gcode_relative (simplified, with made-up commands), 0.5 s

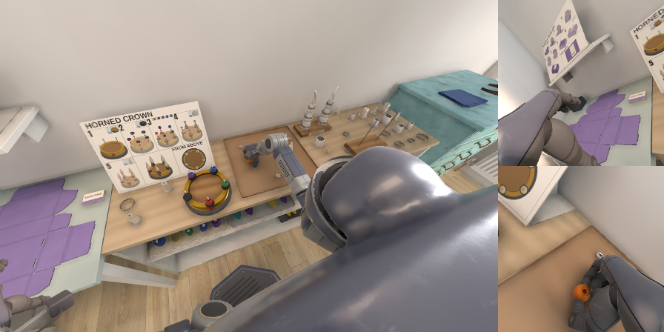R 508 -362 2, 1 11 -99, 100 -5 0, 11, tips 18 27 106, 18 63 107, 7 43 73, -10 40 65, -22 39 58. L 400 329 202, 54 17 -83, -79 -24 -56, 96, tips 15 12 123, 21 -106 124, 4 -106 125, -13 -107 122, -28 -104 102. Base. Head -37 52. Camera 93 -46 635, 50 -37 -78, -60 -80 0

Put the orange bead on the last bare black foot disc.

T1 G91 G1 X-0.1 Y0.7 Z37.0 A0.0 B0.0 C0.2 S0.0
T1 M100 (thumb) 0.2 2.3 -0.8
T1 M100 (index) 0.3 -3.2 -0.3
T1 M100 (middle) 0.0 0.1 -4.6
T1 M100 (ring) 0.1 0.0 -4.4
T1 M100 (little) 0.4 0.8 -2.7
